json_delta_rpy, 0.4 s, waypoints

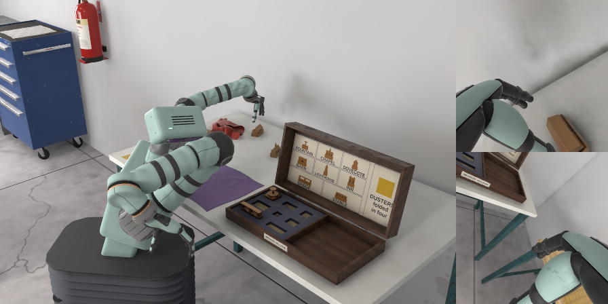R 258 -388 186, 0 0 -100, 100 0 0, 81, tips 13 -10 103, 18 89 104, 3 90 105. L 421 760 86, 0 0 -100, -36 -93 0, 79, tips 13 6 105, 18 -85 105, 3 -85 105. Base. Camera 520 -1407 953, -10 90 -43, 99 10 -3

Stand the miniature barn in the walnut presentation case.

{"right": {"position": {"x": -0.2, "y": -0.2, "z": 0.0}}, "left": {"position": {"x": -0.5, "y": -1.2, "z": -4.5}, "thumb": {"thumb_x": 0.1, "thumb_y": -1.0, "thumb_z": 0.0}, "index": {"index_x": -0.1, "index_y": 0.9, "index_z": 0.1}, "middle": {"middle_x": 0.0, "middle_y": 0.2, "middle_z": 0.0}}, "base": {"forward": -0.1, "left": 0.3, "turn_left": -0.1}}
